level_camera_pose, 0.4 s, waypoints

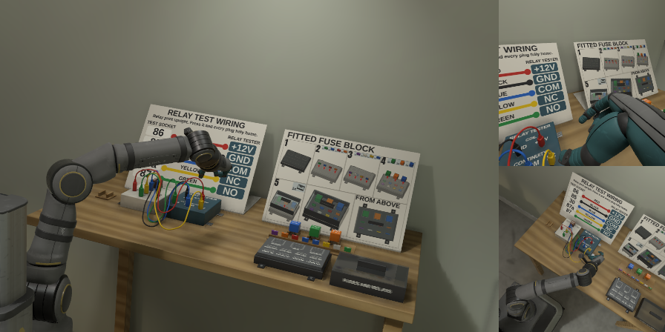R -51 471 1519, -32 70 63, 89 0 45, 30, tips 13 10 105, 13 68 106, 6 36 62. Base. Camera 640, 3 27 96, 99 -11 0
R487618630468570563589500545030t500500500i500500500m500500500 B500500500

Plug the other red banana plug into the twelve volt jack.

done
